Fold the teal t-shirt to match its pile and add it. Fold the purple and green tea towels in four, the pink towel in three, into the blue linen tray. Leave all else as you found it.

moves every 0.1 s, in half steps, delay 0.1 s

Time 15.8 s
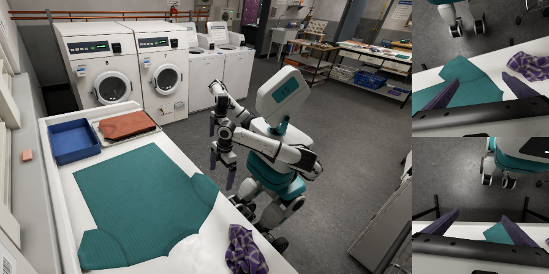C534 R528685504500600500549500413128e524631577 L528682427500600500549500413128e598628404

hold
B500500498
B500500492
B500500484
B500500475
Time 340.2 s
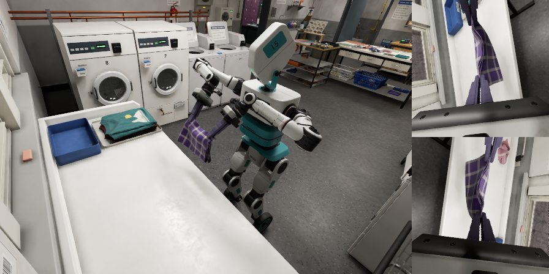C534 R487654506458570442441430459005e496610618 L512654471431570481559569542004e612624434

B500500461
R500500502 B500500454
R500500502 L500500502 B500500448
R500500502500502498500 B500500443
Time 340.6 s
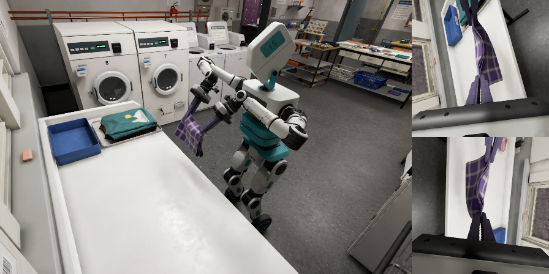C534 R481654521452570447437430466005e504610631 L502654483429570489563569535004e597624434

L500500502 B500500438
B500500433
B500500429
R500500502 L500500502500502500500 B500500425
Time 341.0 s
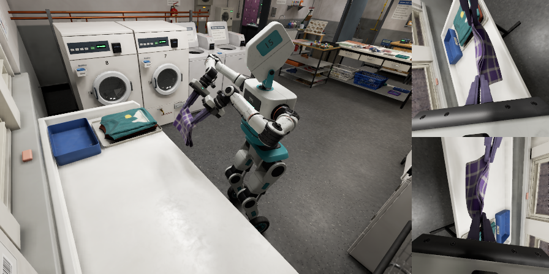C534 R476654546443570457431431479005e518610650 L489654505429570503569569522004e573624440

B500500422
B500500419
B500500418
B500500417
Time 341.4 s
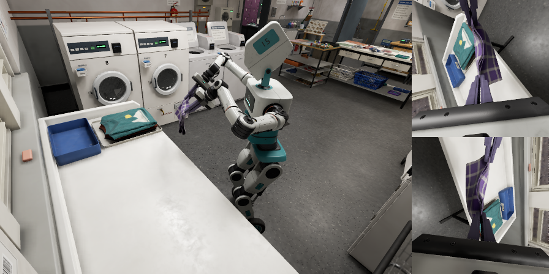C534 R476654578435570472428431495005e541610669 L478654536432570520572569505004e545624452

B500500417
B500500417
B500500417
B500500419
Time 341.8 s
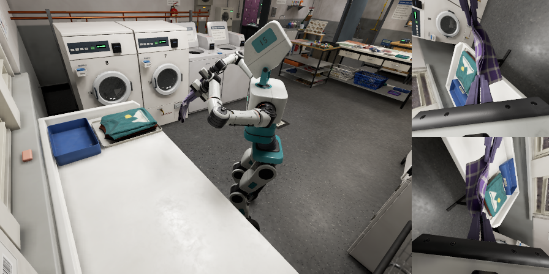C534 R484654612430570489429431514005e570610684 L476654570439570536571569487004e519624472

B500500422
B500500425
B500500428
B500500432
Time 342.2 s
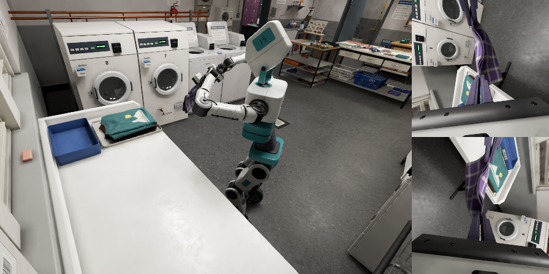C534 R499654641429570506434431530005e600610690 L481654602449570550566569470004e500624497

B500500436
B500500441
L500498498 B500500447
B500500454
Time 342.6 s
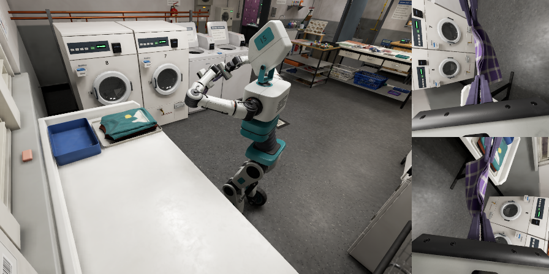C534 R517654661432570520442431543005e626610690 L492654627460570559559569458004e490624520

R498500498 L498500498 B500500460
B500500467
B500500473
B500500481
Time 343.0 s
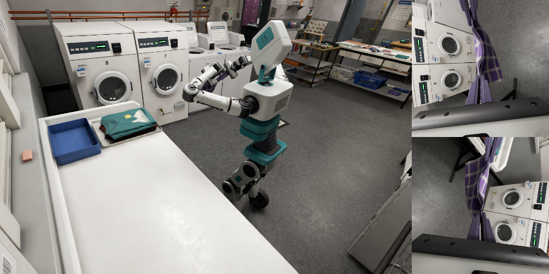C534 R529654671434570528447431549005e641610687 L500654640467570563553569451004e485624535

B500500488
R498500500 L498500498
B506500499
B515500500
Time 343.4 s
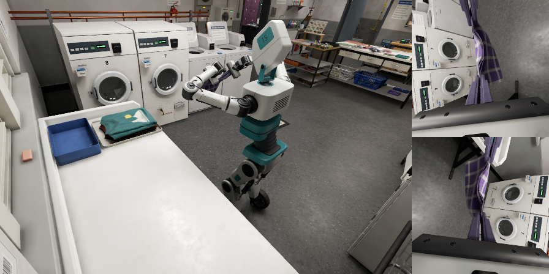C534 R534654675436570531449431552005e646610685 L504654645470570565551569449004e484624540

R498502502500500500500 B526500500
B536500500
B546500500
B553500500
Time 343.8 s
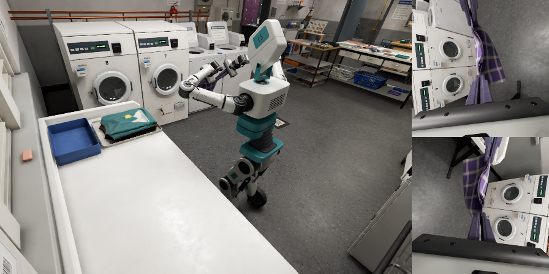C534 R527654682436570531449431551005e639610693 L497654652470570565551569449004e477624547

B559500500
B563500500
B566500500
B567500500
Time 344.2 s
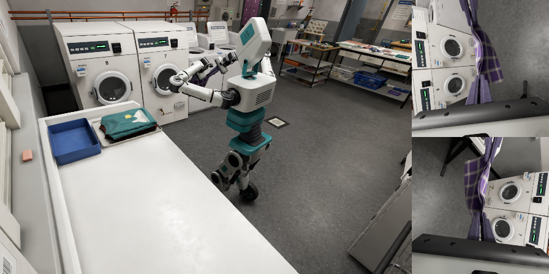C534 R509654700436570531449431551005e621610711 L479654670470570565551569449004e459624565

B565500500
B562500500
B558500500
B552500500
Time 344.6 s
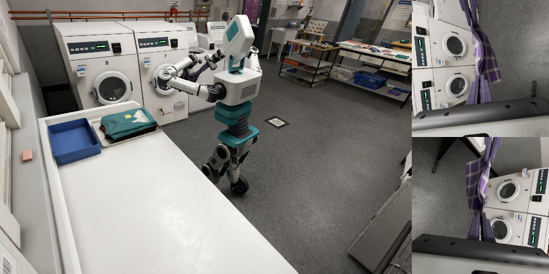C534 R492654719436570531449431552005e601610731 L461654689470570565551569449004e439624586

B545500500
B536500500
B526500500
B515500500
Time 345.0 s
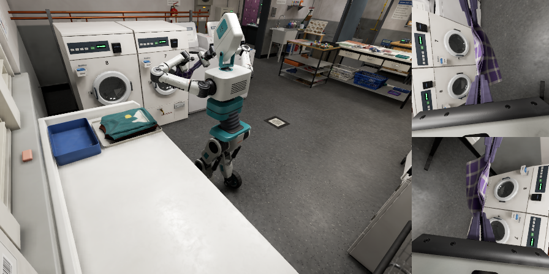C534 R475654736436570531449431552005e587610746 L445654706470570565551569449004e425624600

B505500501
B503500507
B507501518
B513501529
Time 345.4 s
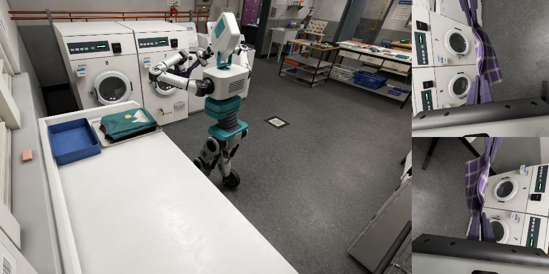C534 R472654738435570530449431551005e583610749 L442654708470570565551569449004e423624602

R494502501 L494502499500498500500 B518501540
B522501549
B526501558
B529501565
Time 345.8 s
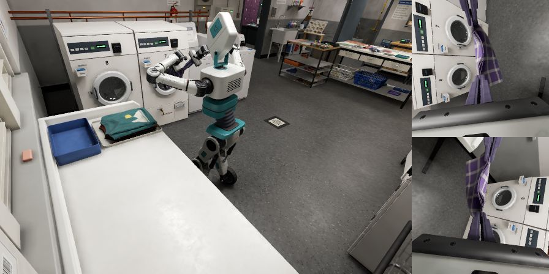C534 R457654734433570524444431546005e563610756 L430654701463570561556569455004e421624592

R496502499500498500500 L498502500 B531502570
B533502574
B534502577
R500500498 B534503579
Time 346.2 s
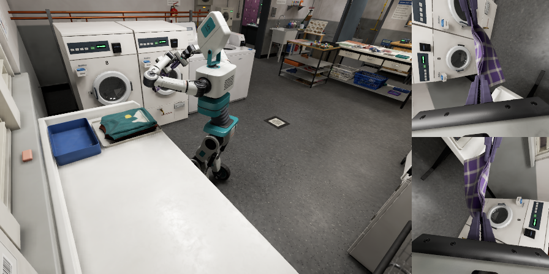C534 R423654719429570508435431532005e525610765 L404654680450570551565569469004e420624575

B534503578
B533502575
B531502571
B528502566
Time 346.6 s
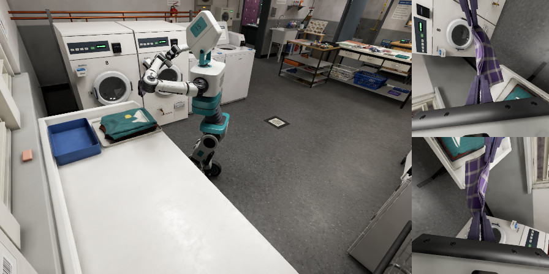C534 R393654695429570491429431516005e481610765 L384654654439570538570569485004e424624555

R502498500 B526502559
B522501550
B518500541
B513500531
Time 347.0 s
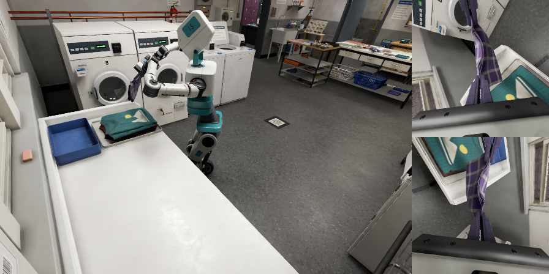C534 R374654673432570478428431503005e449610757 L373654631434570527572569498004e431624541

R502498502 L502498502 B509500521
B504500510
R501500504 L500500502
B501500501
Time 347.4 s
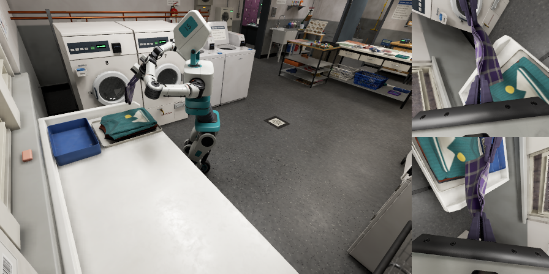C534 R368654664434570474428431497005e437610753 L370654622432570522572569503004e434624536

B502500503
B502500505
L500500500 B503500506
B504500508
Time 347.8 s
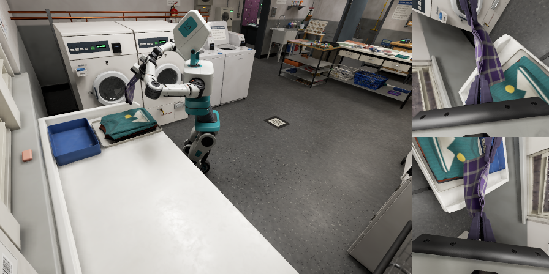C534 R368654664434570473428431497005e436611753 L369654621432570521572569503004e434624536

B504500510
B505500511
B505500511
B506500512
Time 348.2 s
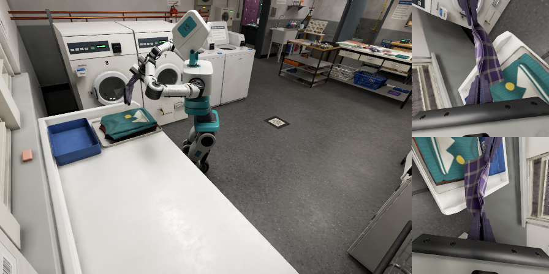C534 R366654660435570471428431495005e431611751 L368654617431570519572569505004e435624534

B506500514
B506500515
B507500516
B507500516
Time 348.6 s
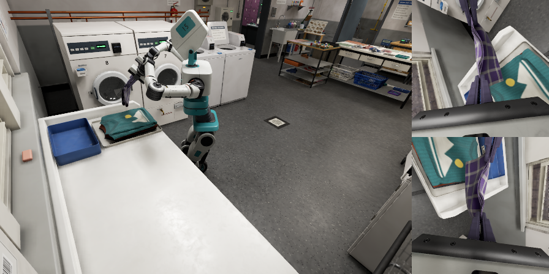C534 R362654654436570469428431492005e424611748 L367654612430570516572569508004e437624531

B507501517
B507501517
B508500517
B508500517
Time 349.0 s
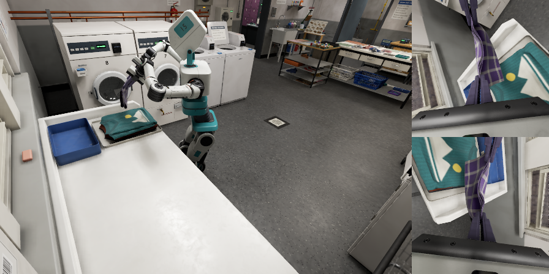C534 R359654647438570465429431488005e416611744 L366654604430570513571569512004e440624527

R500500500 B508500518
B508500518
B508500517
B507500517
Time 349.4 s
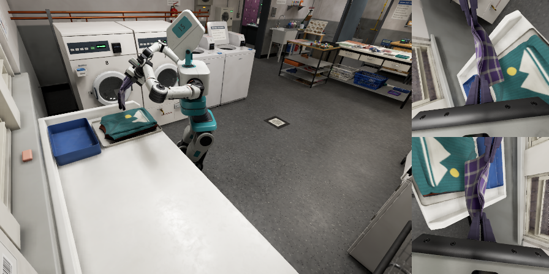C534 R356654639440570462429431485005e407610739 L365654597429570509570569516004e443624524

B507500516
B507500516
B506500515
B506500514
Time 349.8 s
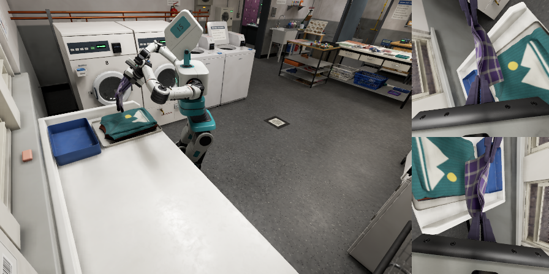C534 R353654632441570459430431482005e399610734 L364654591429570506570569519004e446624521

B506500513
B505500512
B504500510
B504500509
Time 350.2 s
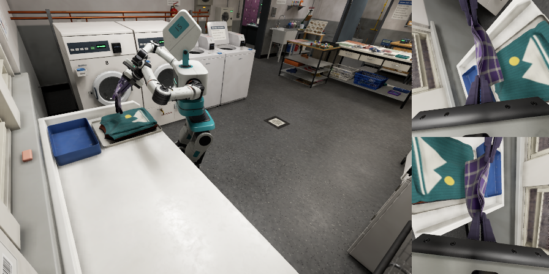C534 R351654625443570457431431478005e393610729 L364654584429570503569569522004e448624519

B504500508
B503500507
B502500505
B502500504
